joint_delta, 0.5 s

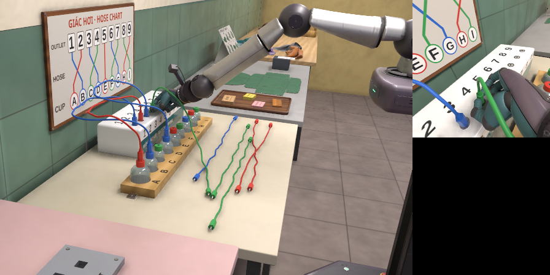R joints -4 86 3 45 76 -28 -1, 869 1 107, 71 23 -67, 35 -94 5, 3, tips 23 33 107, 19 56 107, 7 46 63, -10 43 56, -22 42 51. Torso joints 795. Base. Camera 368 1385 566, 19 -92 -35, -97 -23 6

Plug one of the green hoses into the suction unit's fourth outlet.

R507524538452588477346497t498521487i504481487m500500500r500500500l500500500 B500500500
